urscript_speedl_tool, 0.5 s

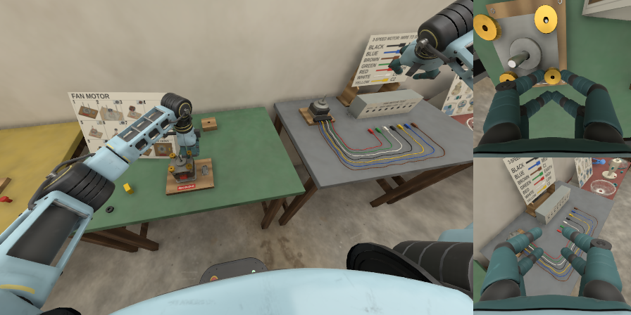R 518 206 491, 58 57 58, 71 0 -71, 28, tips 18 -22 131, 19 22 131, -19 22 131, -19 -23 131. L -180 505 411, 0 100 0, -6 0 100, 19, tips 19 18 130, 19 -17 130, -19 -6 127, -19 6 127. Base. Camera 1445, 0 79 61, 100 0 0

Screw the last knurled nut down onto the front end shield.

speedl(in_tool([0.000, 0.000, 0.000, 0.00, 0.00, 0.00]), a=5) # right
rq_move(191) # right
set_thumb([0.000, 0.000, 0.000]) # right
set_index([0.000, 0.000, 0.000]) # right
set_middle([0.000, 0.000, 0.000]) # right
set_ring([0.000, 0.000, 0.000]) # right
speedl(in_tool([0.009, 0.025, 0.000, -0.01, 0.01, -1.48]), a=5) # left
rq_move(195) # left
set_thumb([0.001, 0.027, 0.007]) # left
set_index([0.000, -0.034, 0.010]) # left
set_middle([0.000, -0.016, 0.004]) # left
set_ring([0.000, 0.016, 0.004]) # left
set_base([0.000, 0.000, 0.000])
